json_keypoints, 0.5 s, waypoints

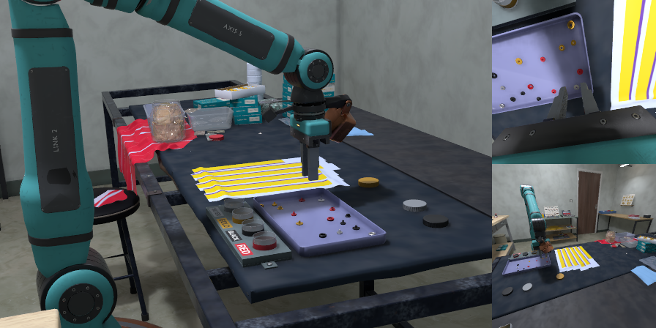R 574 6 73, 0 0 -100, 8 100 0, 26. Camera -7 -1170 464, 33 90 -27, 93 -36 -5
{"arm": {"points": [574.6, 5.8, 193.4, 572.3, -16.6, 73.3, 576.1, 29.0, 73.4]}}

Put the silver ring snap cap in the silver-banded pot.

{"arm": {"points": [600.2, 4.0, 154.6, 598.5, -18.5, 34.6, 602.3, 27.1, 34.7]}}
